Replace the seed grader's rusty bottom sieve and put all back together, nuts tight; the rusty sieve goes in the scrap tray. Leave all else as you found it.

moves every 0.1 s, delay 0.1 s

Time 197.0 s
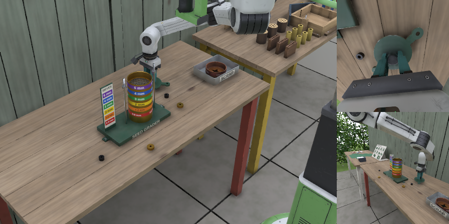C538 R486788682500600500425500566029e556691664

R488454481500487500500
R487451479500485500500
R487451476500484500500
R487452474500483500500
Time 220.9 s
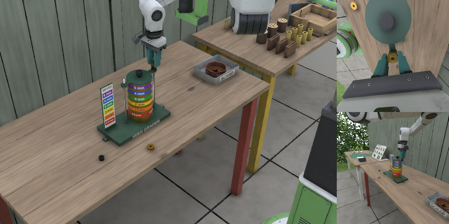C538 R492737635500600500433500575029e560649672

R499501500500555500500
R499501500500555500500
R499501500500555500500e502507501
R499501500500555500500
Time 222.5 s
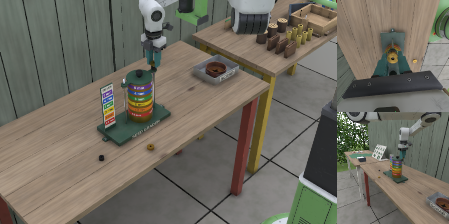C538 R492737635500600500581500441029e561653672

R500501500500501500500
hold
R500500500500496500500
R500500500500477500500
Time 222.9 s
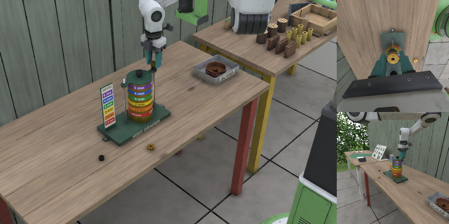C538 R491737635500600500580500440038e561653672

R500499500500456500500
R500499500500446500500
R500500500500445500500
R500500500500445500500
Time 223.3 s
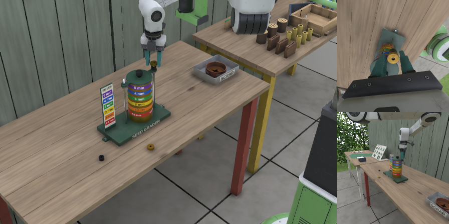C538 R491737635500600500600500490038e560652672

R501499500500444500500
R501499500500444500500
R500500500500444500500
R499500500500444500500
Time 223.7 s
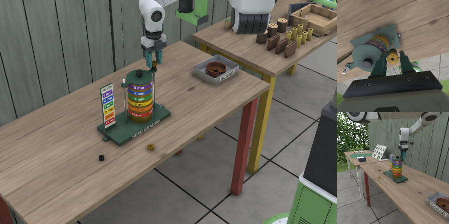C538 R492737635500600500574500567038e560651672

R500499500500444500500
R500499499500444500500
R500500499500445500500
R500500500500445500500
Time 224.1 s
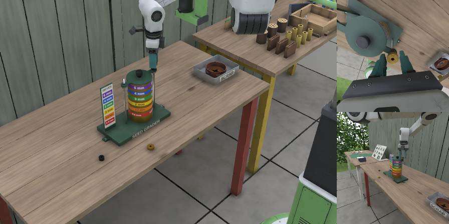C538 R491737635500600500499500600038e559649672

R501499500500444500500
R500499500500444500500
R500500500500444500500
R500500500500444500500
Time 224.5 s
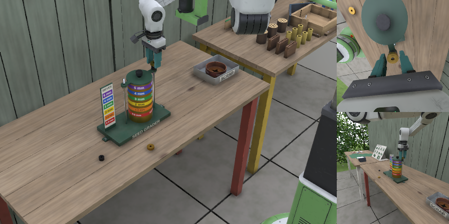C538 R491737635500600500425499567038e559648672

R500499500500445500500
R500499500500445500500
R500500500500444499500
R501500500500444499500
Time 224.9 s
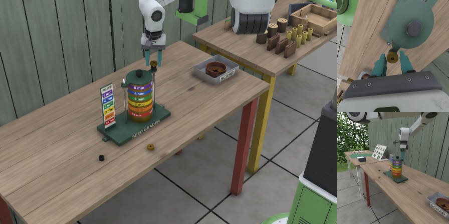C538 R491737635499600500401499490038e559648672

R500499500500444500500
R500499500500444500500
R500500499500446500500
R500500499500456500500
